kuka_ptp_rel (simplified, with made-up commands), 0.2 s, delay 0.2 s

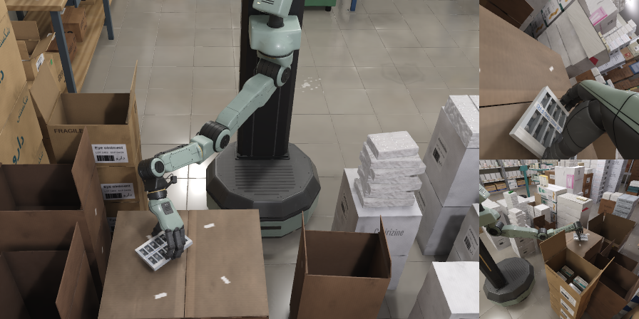R joints 38 70 39 34 -84 -80, 786 -410 612, 22 -22 -95, 77 64 3, 107, tips 20 -11 148, 27 114 150, 6 115 150, -16 109 145. Torso joints 144. Camera 1915 -251 1961, -76 5 -65, 4 100 3

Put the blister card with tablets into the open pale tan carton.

GRIP(91.9)
